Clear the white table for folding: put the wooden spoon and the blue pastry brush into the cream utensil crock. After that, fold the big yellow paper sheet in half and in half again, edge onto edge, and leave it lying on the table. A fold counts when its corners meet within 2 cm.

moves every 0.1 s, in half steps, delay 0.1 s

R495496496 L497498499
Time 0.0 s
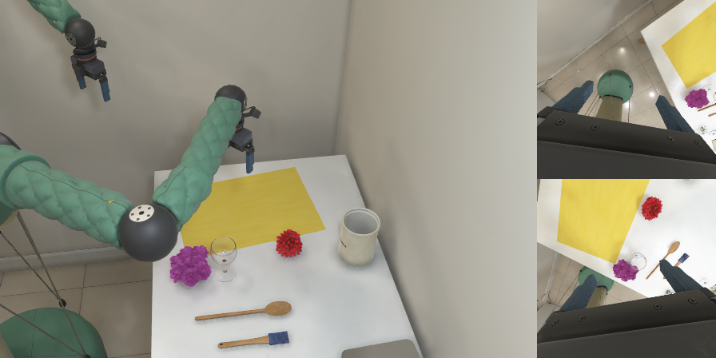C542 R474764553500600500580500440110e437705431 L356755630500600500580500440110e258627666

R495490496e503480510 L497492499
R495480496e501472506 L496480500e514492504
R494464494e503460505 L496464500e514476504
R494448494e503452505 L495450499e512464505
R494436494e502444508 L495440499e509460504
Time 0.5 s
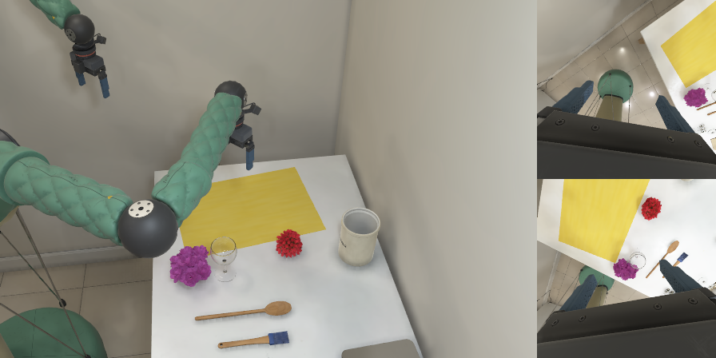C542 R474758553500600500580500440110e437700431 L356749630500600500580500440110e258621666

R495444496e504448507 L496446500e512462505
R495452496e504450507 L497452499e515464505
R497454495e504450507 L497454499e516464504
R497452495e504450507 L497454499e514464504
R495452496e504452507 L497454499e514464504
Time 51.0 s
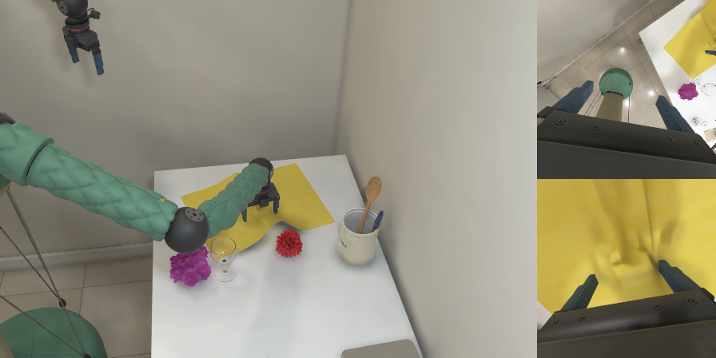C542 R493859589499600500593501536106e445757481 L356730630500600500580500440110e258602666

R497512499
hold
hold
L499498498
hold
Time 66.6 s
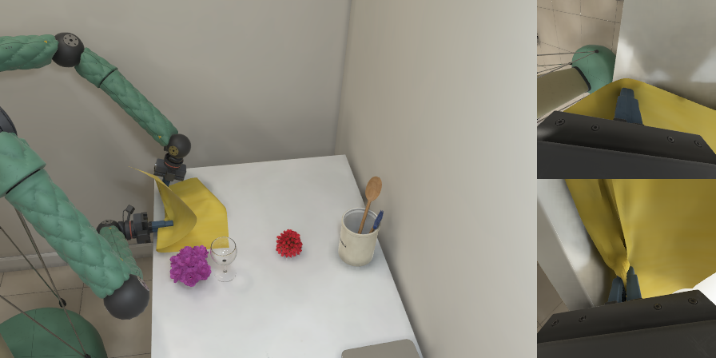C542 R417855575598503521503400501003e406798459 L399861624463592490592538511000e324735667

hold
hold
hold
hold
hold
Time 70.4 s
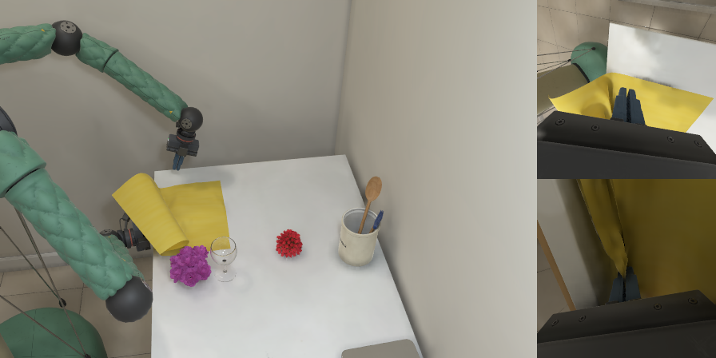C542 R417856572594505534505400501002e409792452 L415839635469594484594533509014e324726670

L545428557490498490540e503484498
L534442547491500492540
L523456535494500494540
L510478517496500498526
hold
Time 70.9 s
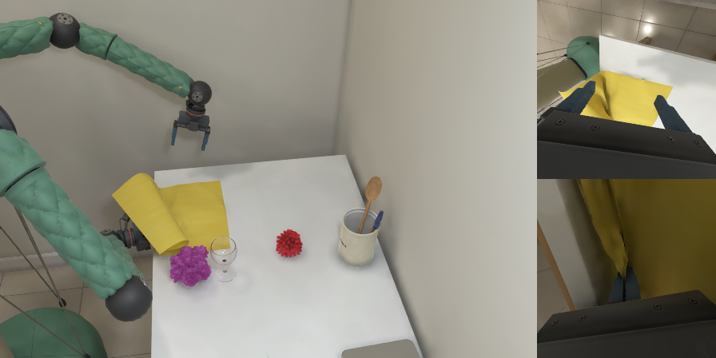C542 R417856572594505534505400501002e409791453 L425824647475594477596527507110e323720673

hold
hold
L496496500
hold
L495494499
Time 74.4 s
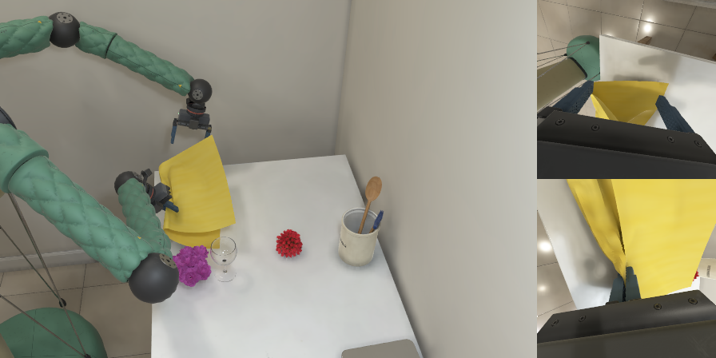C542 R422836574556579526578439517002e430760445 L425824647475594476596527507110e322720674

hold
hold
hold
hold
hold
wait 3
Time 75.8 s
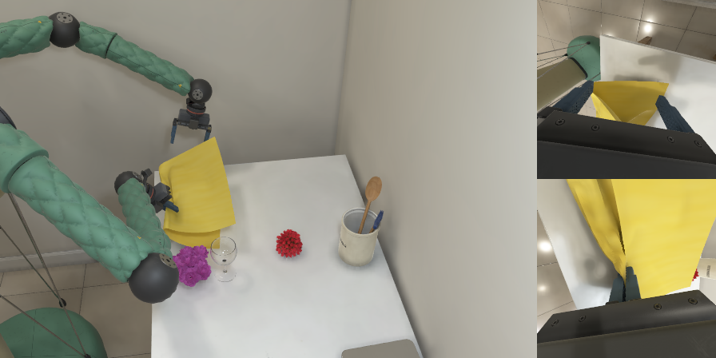C542 R422836574556579526578439517002e430760445 L424823647473593476595529507110e322719673

L483424462498506529460
L498444428489504518460
L513478398479500500540
L525508387474496487500
L532516387471494478500e509554476
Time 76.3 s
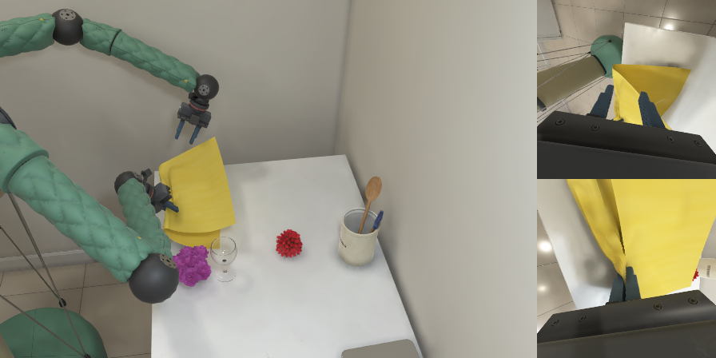C542 R422836574556579526578440517002e430760445 L423810634459587472590543502036e328716668

R496502500500500493500 L535522404472490472500e504556484
R495508499503500485500 L534524418474488471500
R494516497506500474500 L534528430474486471500
R494518497508500465500 L533532437474486471500
R489522497508502461500 L527544450478486474500
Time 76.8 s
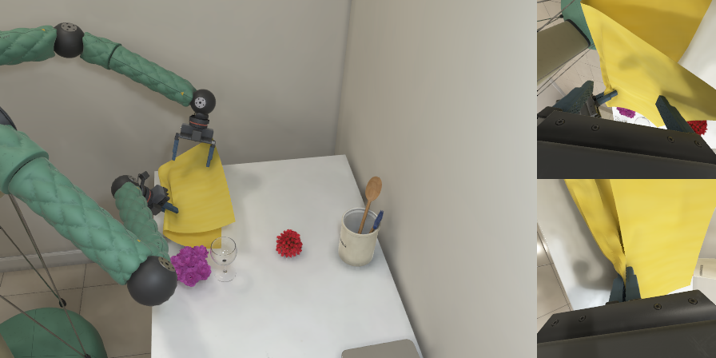C542 R421838574563573527572432516002e428764445 L433816610481584449597523501110e326728668

R489520497508502461500 L518552464480486477500
R491520496508502461500e471550514 L511560475483488482500
R491520496509502460500e472548516 L508562482482490485500
R491520496508502461500e471548517 L504558484486492487500
R488522495508502461500e469548518 L503558485487492489500
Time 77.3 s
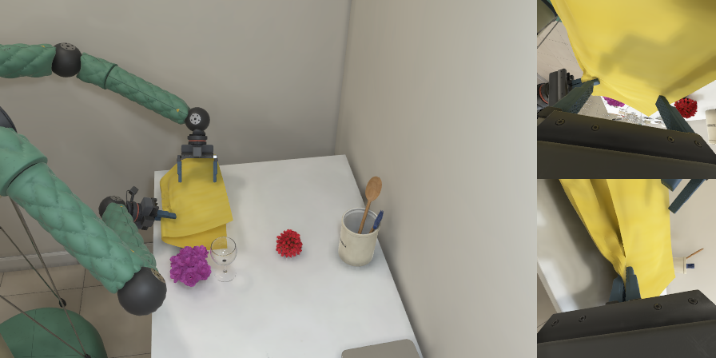C542 R419845573585542531542410508002e418779448 L438831600503574433599505510110e319750665

R488520495506502466500 L502554487488494491500
R489518497505502472500 L501552490489496493500
R495516499503500477500 L501548495490496494500
R495518499503500482500 L501546495491498496500
R496516498504502484500 L500544496492500498500
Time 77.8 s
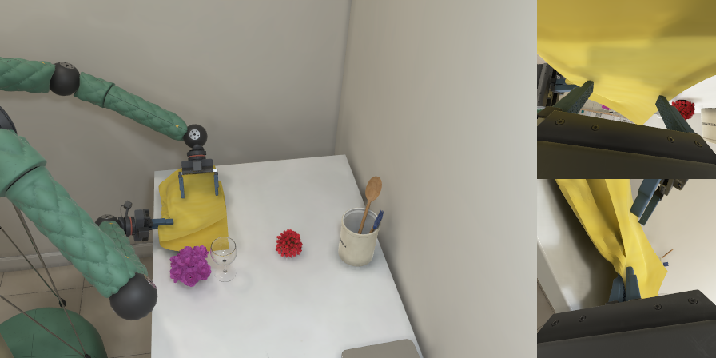C542 R417850572593519531519402504002e413787451 L439844598510567427599500514110e317761660

R495516499504502484500 L500542496493500500500
R495514499503502485500 L498540497493500500500
R495512499502500487500 L498534497495500499500
R496506500501500490500 L498522497496500498500
hold
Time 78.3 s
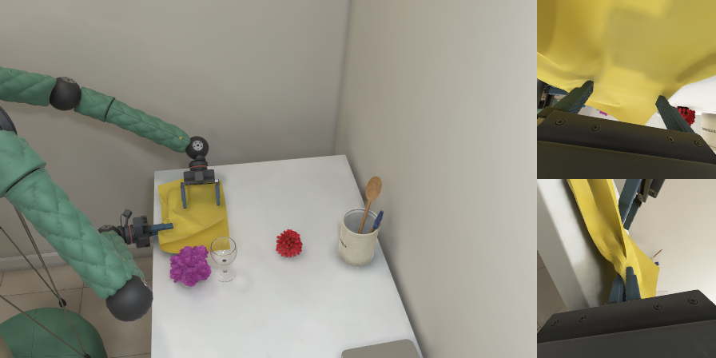C542 R417854572595506530506400502002e409792453 L440856597510562422599500513110e318770651

hold
hold
hold
hold
hold
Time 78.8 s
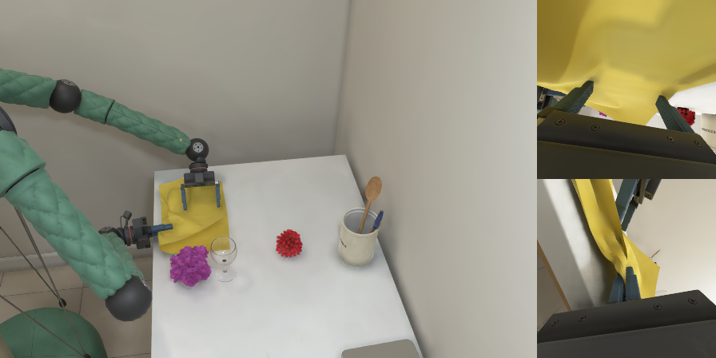C542 R417855572595504530504400501002e409793454 L440857597511561422599500514110e318771650

L499496498
hold
hold
hold
hold
hold
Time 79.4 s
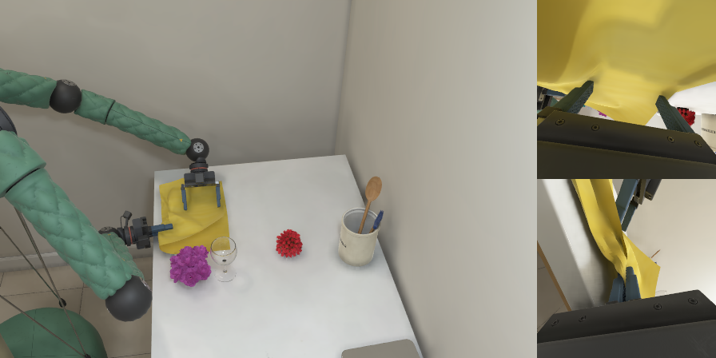C542 R417855572595504530504400501002e409793454 L440857597511561422599500514110e318771650

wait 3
Le509510479
Le502526471
Le495540464
Le495544459
Le497542455
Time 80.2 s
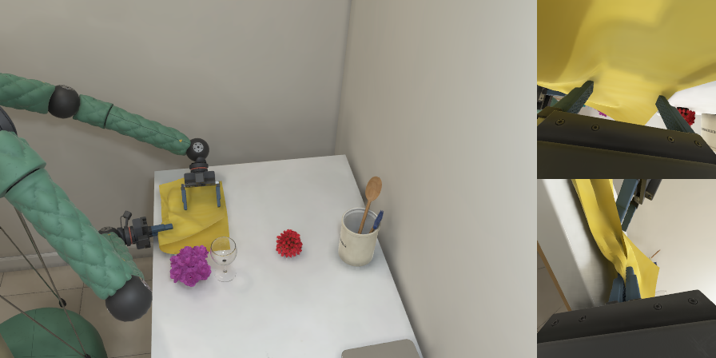C542 R417855572595504530504400501002e409793454 L440857597511561422599500513110e315778647

Le499538454
Le502536451
R497498499 Le503534450
Le505532449
L497498499e508520458
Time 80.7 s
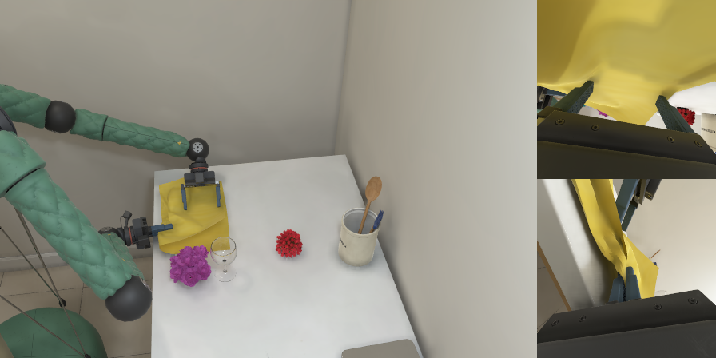C542 R417855572595504530504400501002e409793454 L440857597511561422599500513110e312786640

Le512506472
hold
hold
L496492500
R497500499499500503500 L489476502
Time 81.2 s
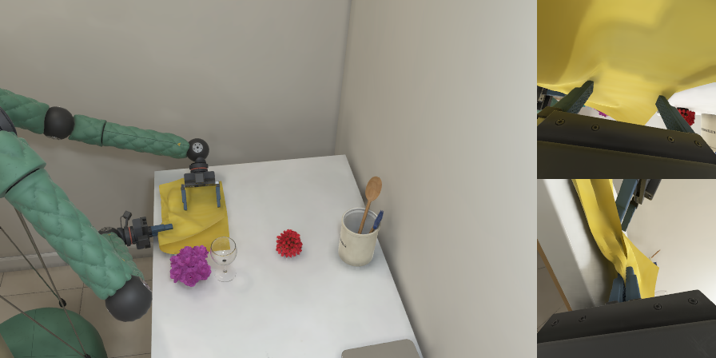C542 R417855572595504530504400501002e409793454 L440857597511561422599500514110e311790636

R497504499499500505500 L480460505
R497506499500500507500 L458452503
R496506500500500507500 L437456499500498500500
R496506500500500507500 L422474497499496498500
R496504500499500505500 L420492493
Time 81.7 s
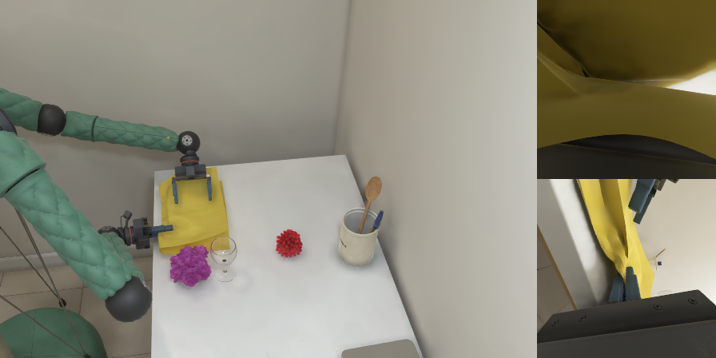C542 R417857572595510530509400502002e409793453 L431848597512562422599499515110e301793644

R498502501 L433514492499498498500
R500500500499500503500 L452530493
L477538497
R499498498 L490538499
L497530499
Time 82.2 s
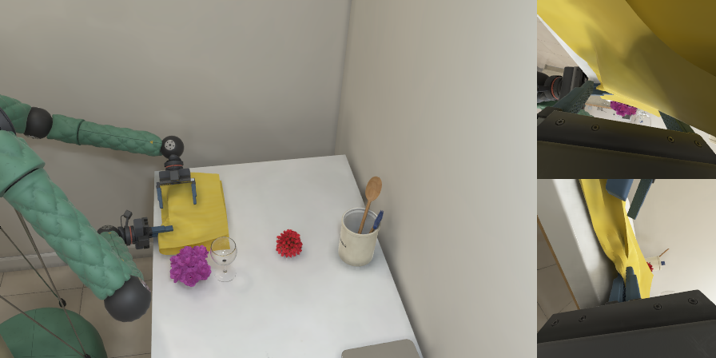C542 R417858572594512530512401503002e409793453 L419855596514561422599499516110e286800649

L497520499
L497508499
hold
hold
hold
L498498501
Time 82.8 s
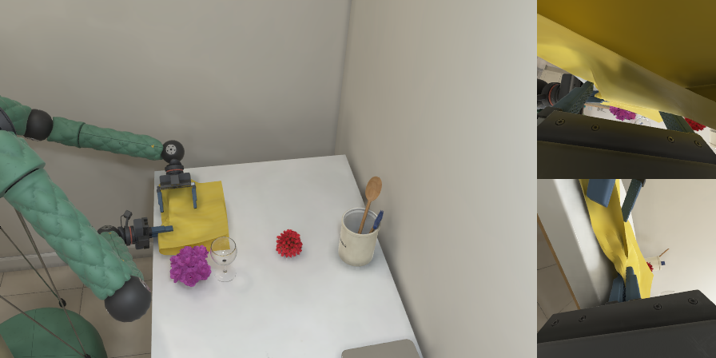C542 R417858572594512530512401503002e409793453 L419859596513561422599499516110e287801647

hold
L498492501
L497474502506504503500
L499456505511508507500
L500442507514514508500
L495444507516518507500e542460517
L492454509516526500500
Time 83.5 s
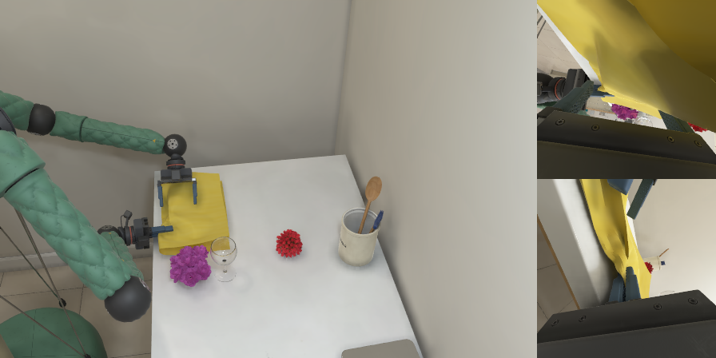C542 R417858572595512530512401503002e409793453 L419852597507566426599502511110e290796651

L485472511515532494500
L482484513515534489500
L482486513515534489500
L482488513515534489500
L484488512513534490500
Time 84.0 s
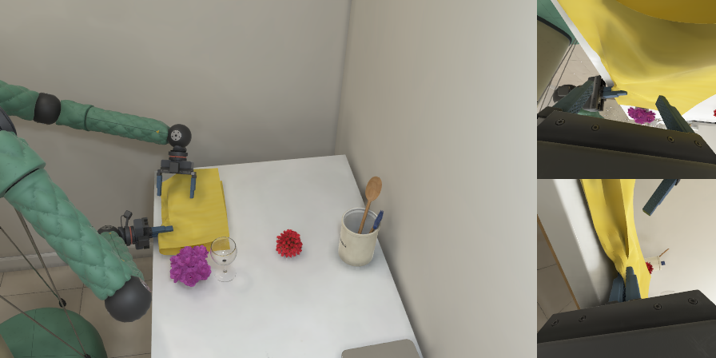C542 R417858572595512530512401503002e409793453 L416845600492576436599497485110e296788656

L484488512512534489500
L484488512512536489500
L482490513512536489500
L480492514507536489500
L480494514503536489500
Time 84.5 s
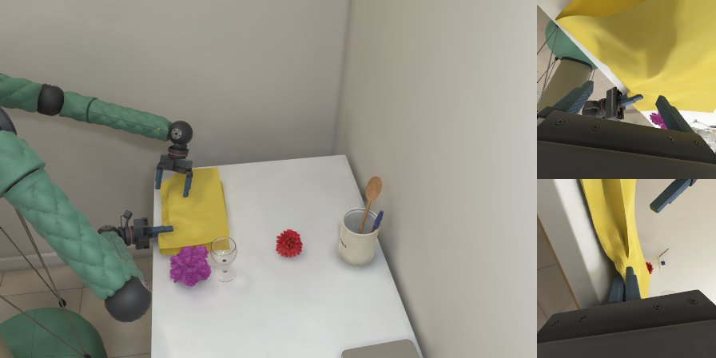C542 R417858572595512530512401502002e409793453 L412843603482584449588491454110e299781660

L477498513499536491500
L477498513498536492500
L477500513498536492500
L478500510498536492500
L478498510496538493500
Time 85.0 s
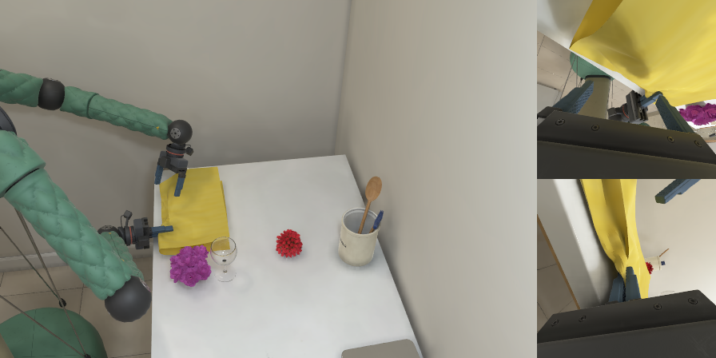C542 R417858572595512530512401503002e409793453 L407843607474586456568484429110e300777663

L477498513496538493500e510494497
L478498515498538492500
L477500513497538490500
L477498513497536490500
L477500513498534492500
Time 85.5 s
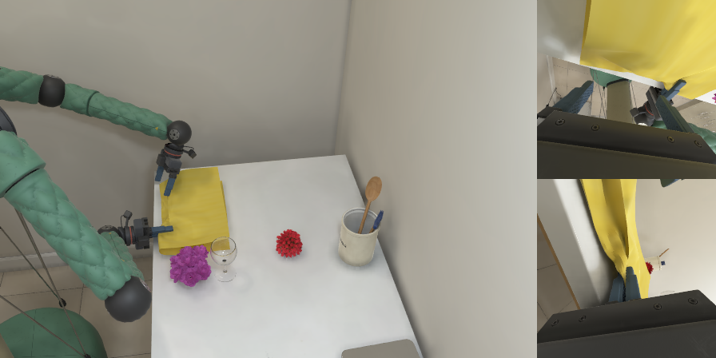C542 R417858572594512530512401503002e409793453 L402844610466587463540478411110e301775665

L481498511499532494500
L486498508497526495500
L490498506498520497500
hold
hold
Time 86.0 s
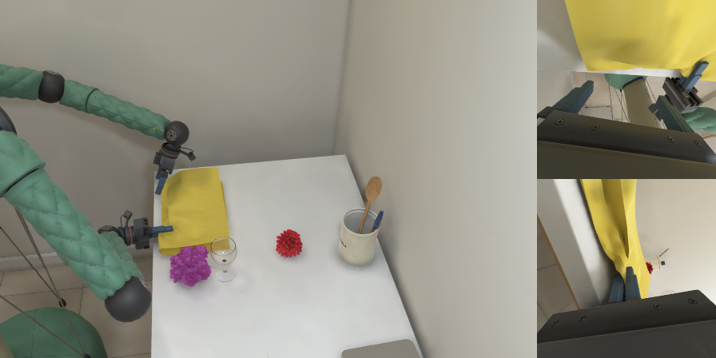C542 R417858572595512530512401502002e409793453 L399844613463588470515474405110e300772667

hold
hold
L501494497504492500481
L504492495507484500500
L510488494513476502500
L514486492516470504500
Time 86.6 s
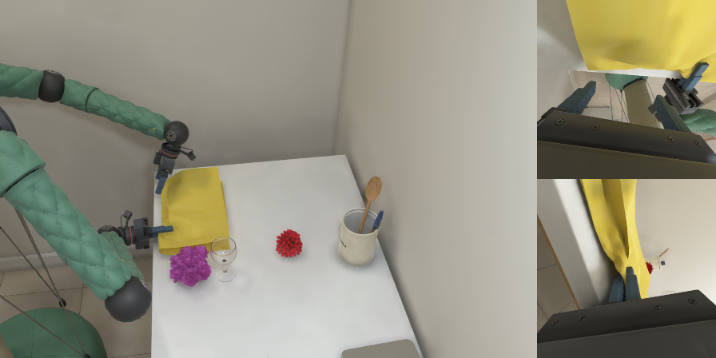C542 R417858572595512530512401503002e409793453 L399844613464589471521477405091e301772667

L516484491519466505500
L516484491519464505500
L514484492518466503500
L514484492518466503500e518500483
L515484494519464505500e520500482
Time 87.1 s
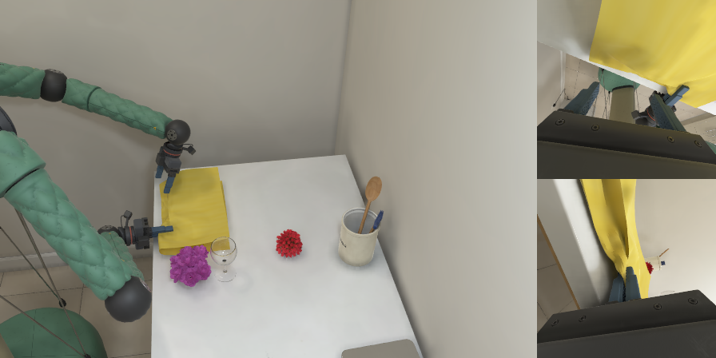C542 R417858572594512530512401503002e409793453 L404840610468592476549494413091e304770666

L516484491519464505500
L516486491518464503500
L516488491519464501500
L514492492519464501500
L511496491516464500500
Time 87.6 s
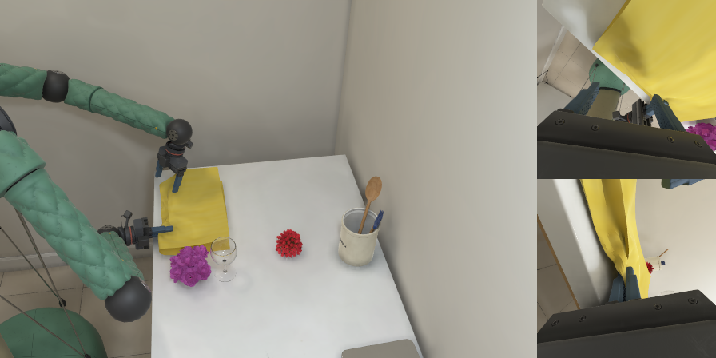C542 R417858572594512530512401502002e409793453 L408838609472594481572508431091e306770664

L510500490515464498500
L510502490514464496500
L511504487514462496500
L510504490514462496500e507516480
L509504488516464495500
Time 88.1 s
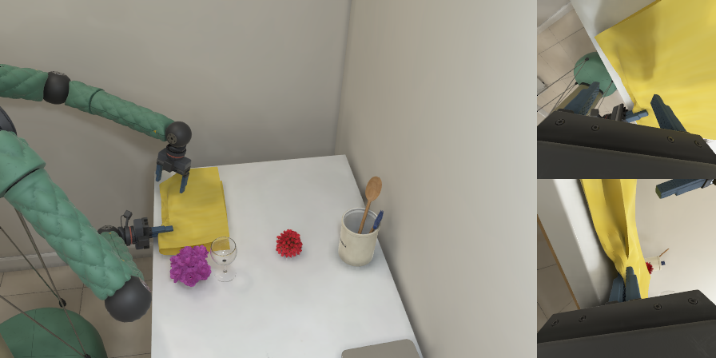C542 R417858572595512530512401503002e409793453 L412839606479597486592515463091e307772661

L510502490516464495500
L510502490516462495500
L511502491514462496500
L510506490514462496500
L509512492514466496500
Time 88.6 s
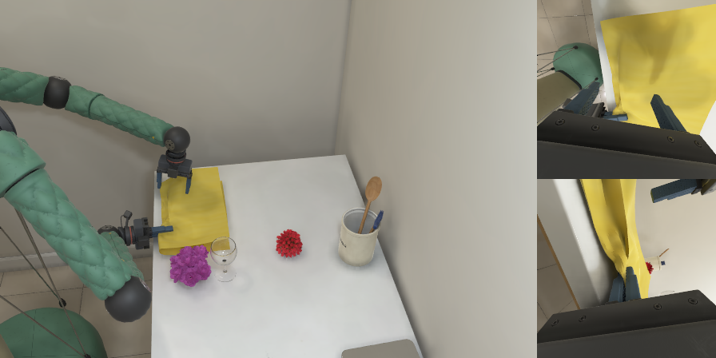C542 R417858572595512530512401502002e409793453 L415840603485599493599515493091e308773659

L505534493511474498500
L502554496506486499500
L501562497e506528466
L500558500502498499500
L499546498499500503500
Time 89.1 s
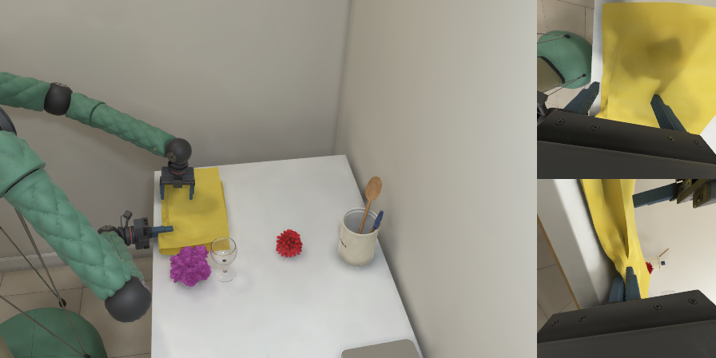C542 R417858572594512530512401503002e409793453 L417850602487599498598513513091e309778654

L498532501499500505500
L498514501
L497504499
hold
hold
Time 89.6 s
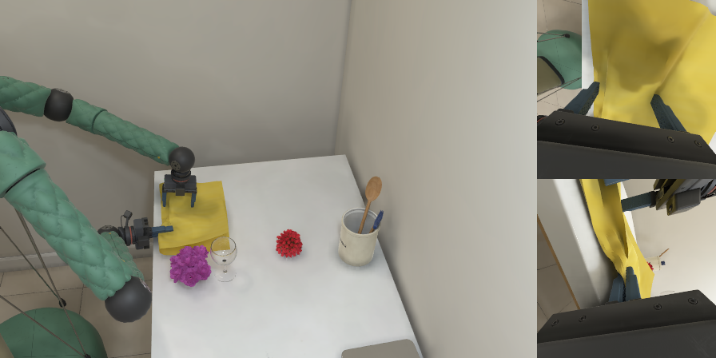C542 R417858572594512530512401503002e409793453 L417858602484599497598516514091e310780650

hold
hold
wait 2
L498500501500500504497
L500504500499500510488
L504502500
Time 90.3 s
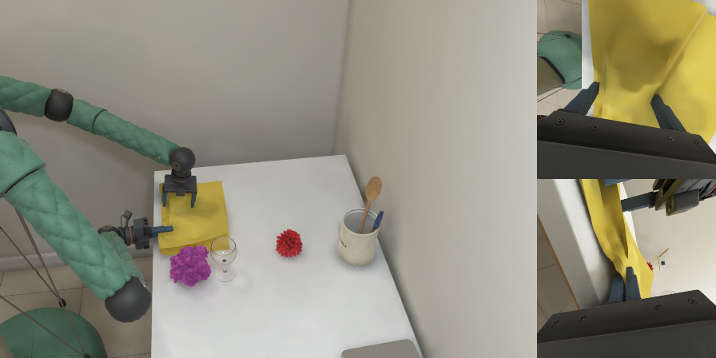C542 R417858572595512530512401503002e409793453 L417859602482598497597518513085e311780650

L507500500499500505491
L508502502500500500500
L508502502501500495494
L505506501503500485500
L503506501502500480500
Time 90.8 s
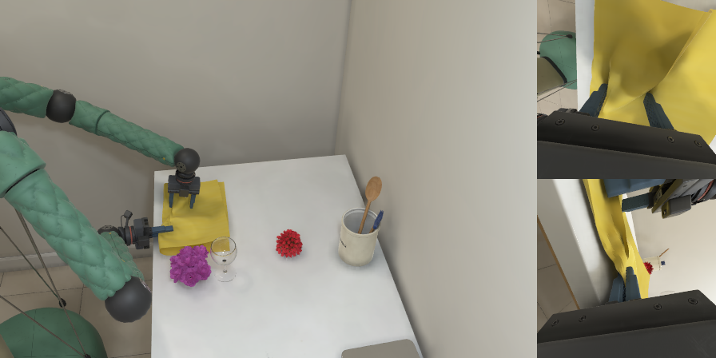C542 R417858572595512530512401502002e409793453 L420860602482598497597518513064e314779647

L499508503503500477500
L498510501505500476508
L494508501503500482500
L491504501500500493514
L490502499
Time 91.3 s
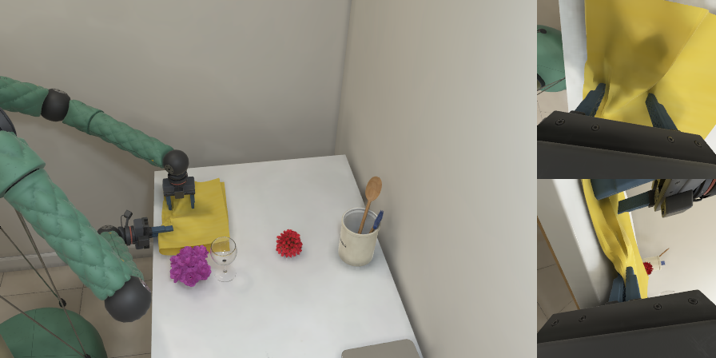C542 R417858572595512530512401503002e409793453 L420862602499600500599501513077e307782652

L490502499500500500508
L487502498
L487502498500498500507
L487502498
L486502499500500500507
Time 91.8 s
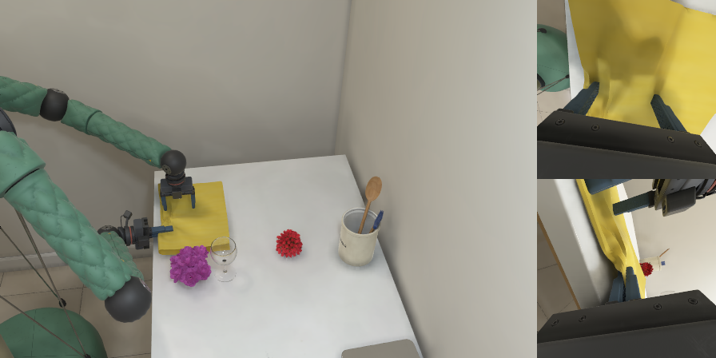C542 R416858572594512531512401503002e409793453 L418862602499600499599501514091e305782653

L487502498
L488502500
hold
hold
hold
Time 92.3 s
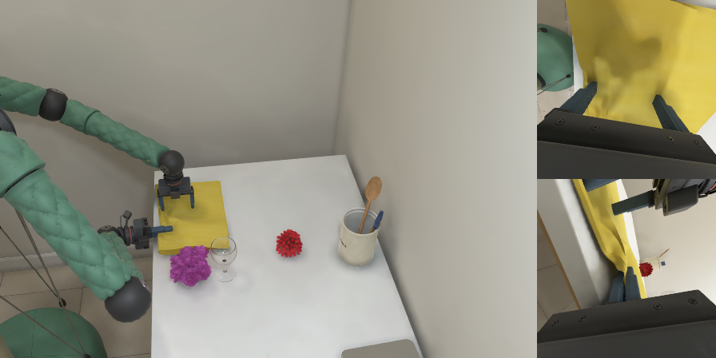C542 R416858572594512531512401503002e409793453 L417862602499600499599501514098e304783654

hold
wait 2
L494478501
L495458499497502499512e500494504
L500454496486500496500
L500470488472500495500
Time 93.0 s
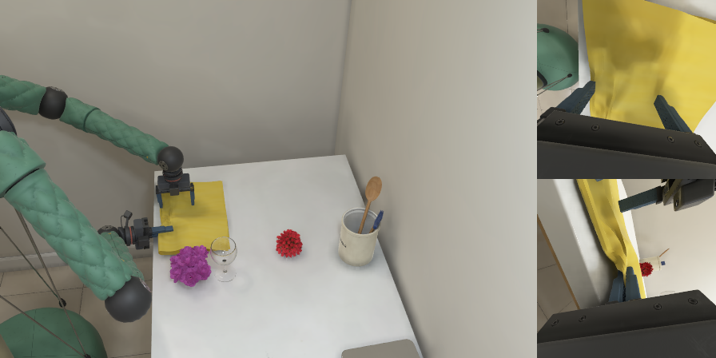C542 R417858572594512530512401503002e409793453 L416857602500600498599501514110e303782655

L501484486465500495500
L501490486462500494500
L501494486461498492500
L504492486461498492500
L503492485459498493500
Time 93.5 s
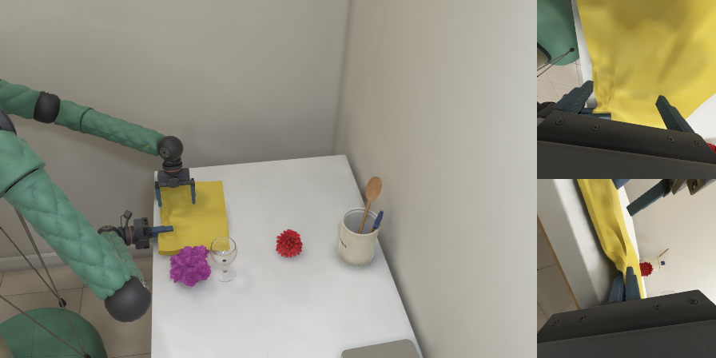C542 R417858572595512530512401503002e409793453 L417854599505594467599500515110e296787656

L504490486461498492500
L502492487461498492500
L502488487461500492500
L501490486461500492500
L504494486461498492500
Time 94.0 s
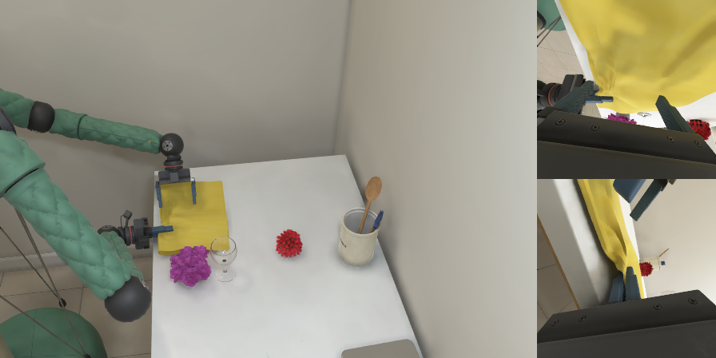C542 R417858572595512530512401503002e409793453 L419852595510577437599500515110e289795652

L501516486469498495500
L500536488477500497500
L498540492487500498500
R497496499499500498512 L498532497
R497490499501502497500 L499514498
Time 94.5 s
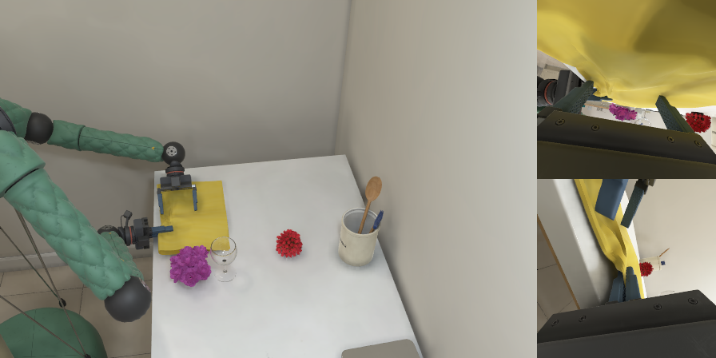C542 R417858572595512530512401503002e409793453 L419859593513561422599500516110e288802644

R499484498501504495500
R499484498501504495500
R499488494500504496500
R502490476500508496500 L497500499
R507494452500512496500e504490486
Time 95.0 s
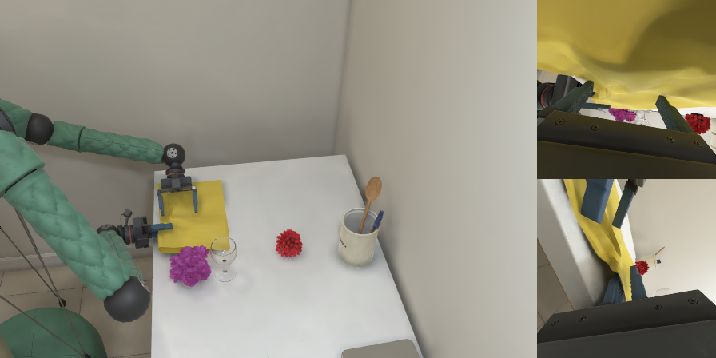C542 R417855571596509527509400502014e408793453 L419860593513561422599500516110e288803643

R508496438501512497500
R509498435501510497500
R507496440501510497500
R506496450500508500500
R502496471
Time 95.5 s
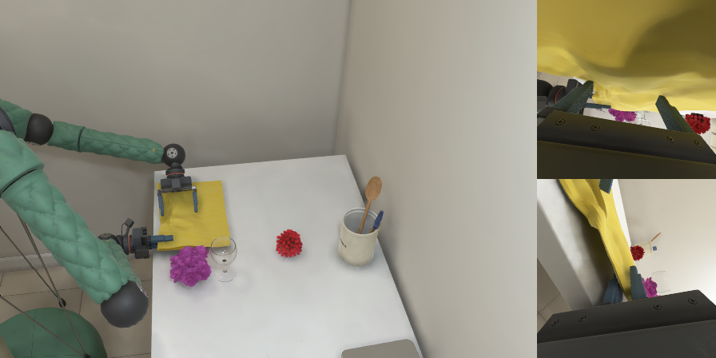C542 R419855556598507518507400501014e408789447 L419860592513561422599500516110e288803643

R500498488500502500500
hold
R497498499500500500493
R497496499500500500493
R497496499500500500493
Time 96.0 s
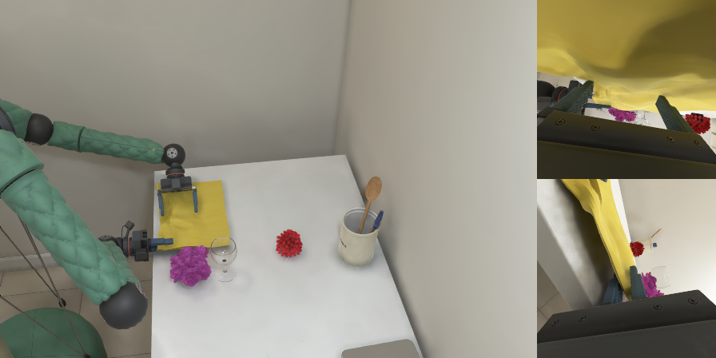C542 R420855554598507517507400501013e408788445 L419860593513561422599500516110e288803643

R498496501499500498495
hold
hold
hold
hold
L498496501499500510500
